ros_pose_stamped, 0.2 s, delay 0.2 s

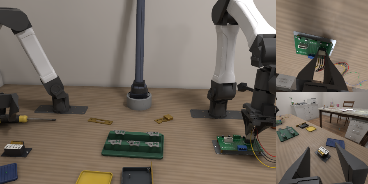R 309 -378 120, 70 67 -25, 72 -67 18, 75. L 274 352 55, 13 -5 -99, 0 100 -5, 22. Camera 1006 70 484, -92 -7 -39, -7 100 0
right_pose: {position: {x: 0.3086, y: -0.3776, z: 0.1203}, orientation: {x: -0.701, y: -0.366, z: -0.586, w: 0.174}}
right_gripper: {position: 0.0750}
left_pose: {position: {x: 0.2743, y: 0.3523, z: 0.0552}, orientation: {x: -0.001, y: 0.998, z: -0.025, w: 0.064}}
left_gripper: {position: 0.0221}

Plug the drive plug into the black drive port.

left_pose: {position: {x: 0.2746, y: 0.3518, z: 0.0516}, orientation: {x: -0.001, y: 0.998, z: -0.020, w: 0.064}}
left_gripper: {position: 0.0175}
